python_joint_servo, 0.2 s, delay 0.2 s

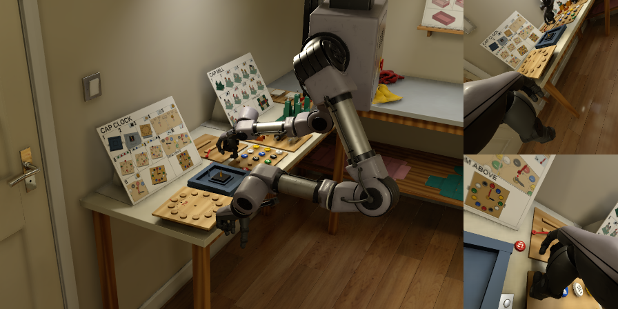R joints 5 11 71 -13 -47 42, 492 -415 36, 0 0 -100, 83 -56 0, 20, tips 16 22 109, 23 71 110, 5 43 74, -11 40 66, -27 38 59. L joints -38 18 130 36 -59 -39, 240 251 113, 0 0 -100, -72 70 0, 63, tips 15 -8 124, 24 -86 125, 5 -86 125, -11 -40 66, -27 -38 59. Torso joints 695. Base. Camera -193 1593 1037, 29 -86 -42, -95 -32 0
right.servo_j([0.095, 0.190, 1.243, -0.235, -0.817, 0.739])
right.gripper.move(0.020)
right.move_thumb(0.016, 0.022, 0.109)
right.move_index(0.023, 0.071, 0.110)
right.move_middle(0.005, 0.043, 0.074)
right.move_ring(-0.011, 0.040, 0.066)
right.move_little(-0.027, 0.038, 0.059)
left.servo_j([-0.671, 0.320, 2.262, 0.632, -1.037, -0.679])
left.gripper.move(0.063)
left.move_thumb(0.015, -0.008, 0.124)
left.move_index(0.024, -0.086, 0.125)
left.move_middle(0.005, -0.086, 0.125)
left.move_ring(-0.011, -0.040, 0.066)
left.move_little(-0.027, -0.038, 0.059)
torso.move(0.695)
base.move(0.000, 0.000, 0.000)

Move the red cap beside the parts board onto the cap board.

right.servo_j([0.303, 0.135, 0.910, -0.302, -0.675, 0.726])
left.servo_j([-0.672, 0.322, 2.261, 0.635, -1.036, -0.678])
left.move_ring(-0.012, -0.040, 0.066)
